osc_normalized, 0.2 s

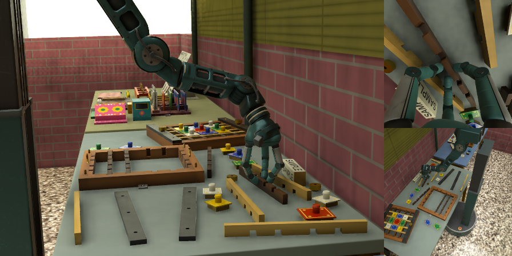R 532 -42 28, 0 0 -100, -59 81 0, 24, tips 0 -20 152, 18 10 152, -17 10 152. Base. Camera 115 -1408 438, 16 97 -19, 99 -17 -3

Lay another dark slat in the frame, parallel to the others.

[-0.001, -0.002, -0.013, 0.000, 0.000, 0.000, 0.70, 0.000, 0.019, 0.006, 0.011, 0.008, -0.002, 0.019, -0.010, 0.002, 0.000, 0.000, 0.000]
